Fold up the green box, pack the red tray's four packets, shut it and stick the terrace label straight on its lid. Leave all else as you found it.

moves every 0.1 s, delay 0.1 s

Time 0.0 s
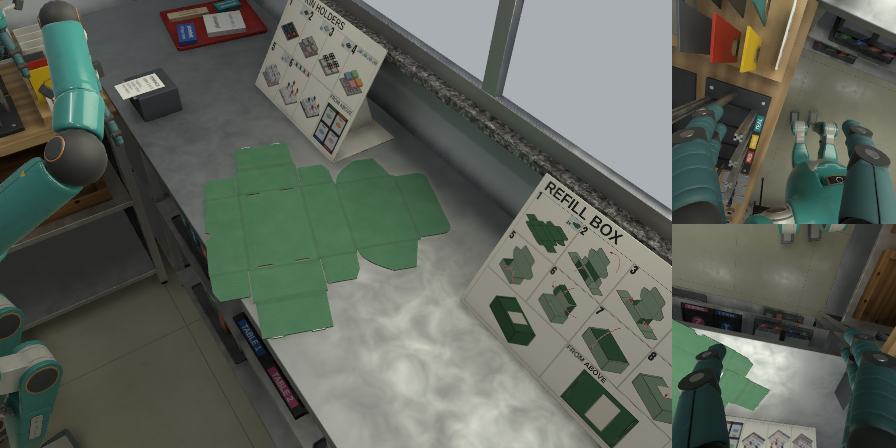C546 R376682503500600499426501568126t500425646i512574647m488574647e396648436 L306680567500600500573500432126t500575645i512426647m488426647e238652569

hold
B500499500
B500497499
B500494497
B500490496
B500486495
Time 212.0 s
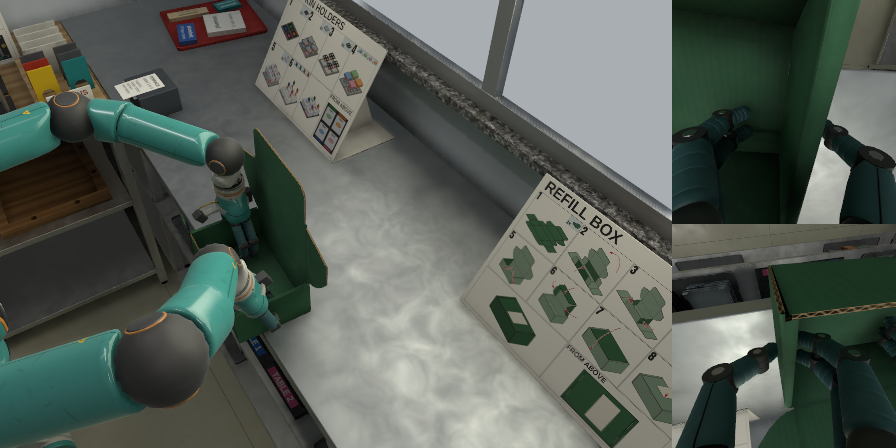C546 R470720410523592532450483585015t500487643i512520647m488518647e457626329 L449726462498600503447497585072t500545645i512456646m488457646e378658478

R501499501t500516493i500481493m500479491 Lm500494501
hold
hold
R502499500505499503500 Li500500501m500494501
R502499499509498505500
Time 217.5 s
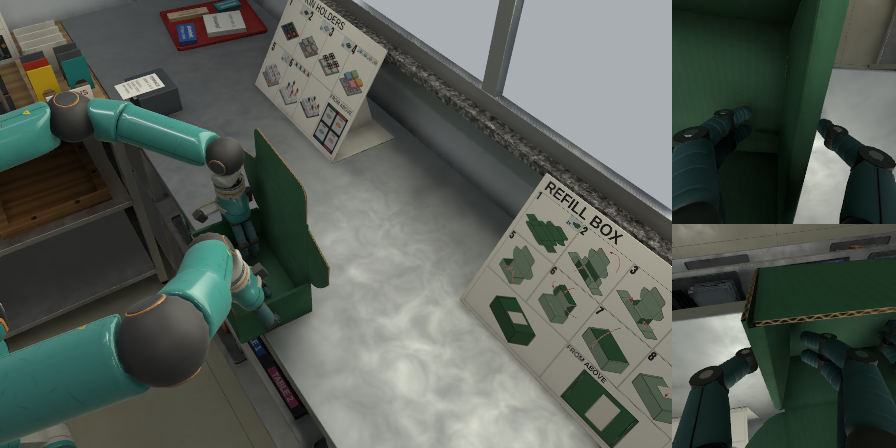C546 R468720412527593526451490587035t500474645i512525646m488527647e456626334 L449726462498600503447497585072t500545645i512457647m488455647e378658478

Rt500502500i500501501m500499500
R499501501500500500500t500501500 Li500495500
R497503499t500500501i500498501m500497500 Lm500498501
R496506497499500499500t500504499i500497499m500497499e499499504
R495509495498500499500t500510497i500494498m500494498e499499504
R496508496498500499500t500515495i500491497m500490497e499499504
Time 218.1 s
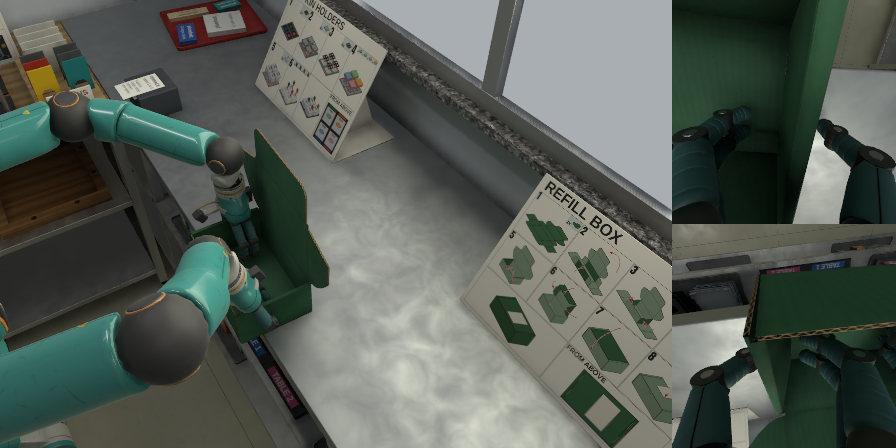C546 R467722411528593525451492587034t500473645i512524646m488524646e456626335 L449726462498600503447497585073t500545645i512456646m488455646e378657478

R497506497t500515495i500491497
Rt500513496i500492498m500492498 Li500496501
Rt500496502i500505502m500506502
Ri500506503m500508503 Lm500498502
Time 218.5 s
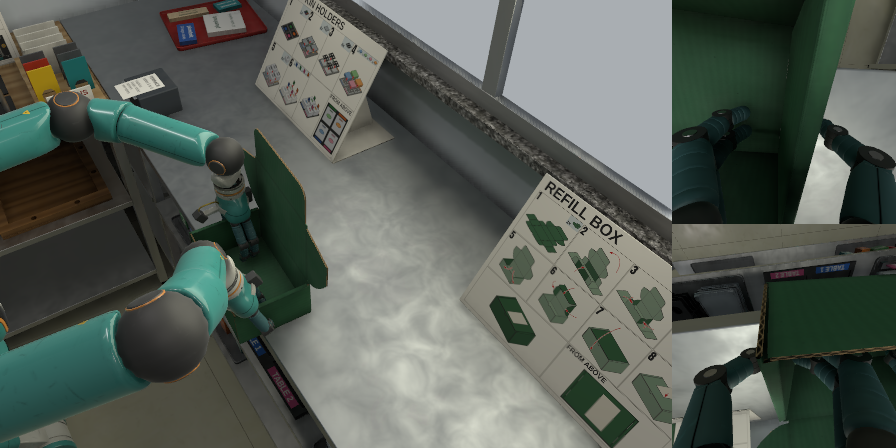C546 R466723410529593523451493587020t500480643i512518644m488516644e456626336 L449726462498600503447497585073t500545645i512455647m488456646e378658478

Rt500495502i500507503m500509503
Rt500497501m500503501
R501502500t500499501i500501500
R500502499499501500500i500499500 Lm500499501
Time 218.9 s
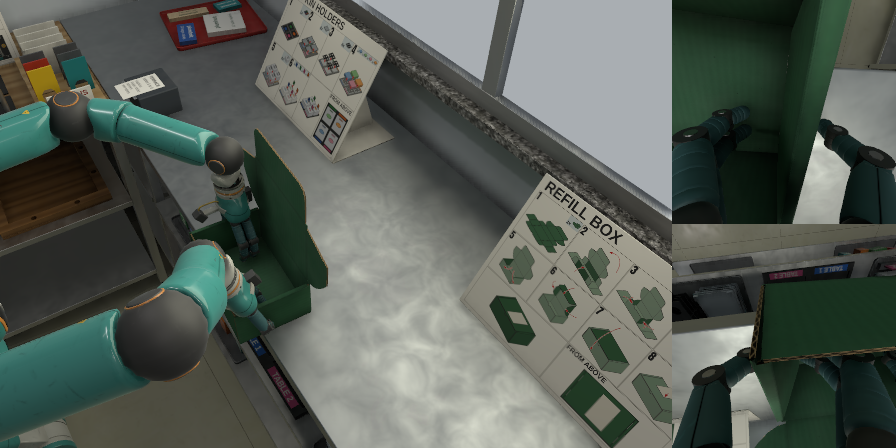C546 R466723410528593524451493587034t500474646i512526647m488524647e456626336 L449726462498600503447497585073t500545645i512455647m488455647e378658478

R499501499t500502500 Li500498500
R498501499i500497500
R498501498t500502499i500497499
R498501498i500496499 Lm500498500
